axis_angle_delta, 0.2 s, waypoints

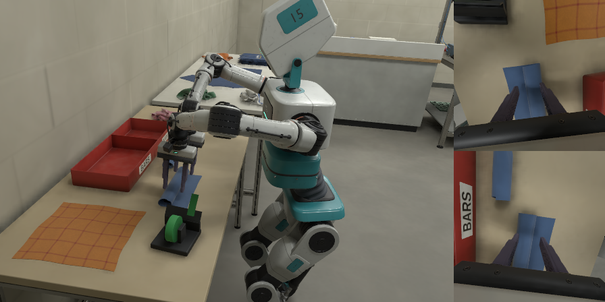R 450 -35 52, 9 -2 -100, -97 21 -9, 54. L 479 102 53, 9 -2 -100, 97 -21 9, 54. Base. Camera 386 1333 770, -7 -91 -42, -100 5 5

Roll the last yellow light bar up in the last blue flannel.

right position: 1.2 -0.2 -0.1; rotation: 0.25 0.96 -0.14 3.6; gripper: 6.2
left position: 1.3 -0.2 -0.1; rotation: 0.25 0.97 0.00 3.5; gripper: 6.2
